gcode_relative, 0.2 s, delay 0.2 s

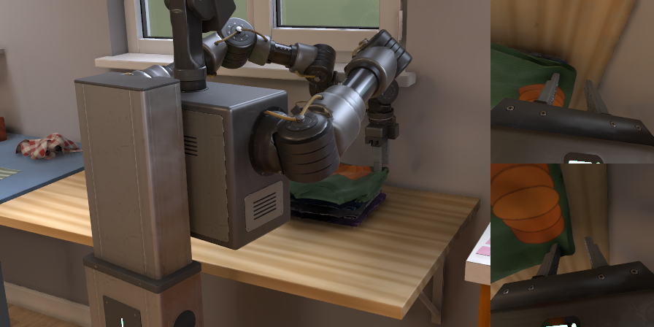R 676 -85 102, 10 2 -99, 98 14 10, 46. L 655 71 103, 10 2 -100, 98 14 10, 46. Base. Camera -906 -928 662, 73 61 -30, 63 -78 -4

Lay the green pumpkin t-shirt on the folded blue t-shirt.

T1 G91 G1 X-3.2 Y-0.1 Z16.0
T2 G91 G1 X-3.6 Y-1.2 Z16.3
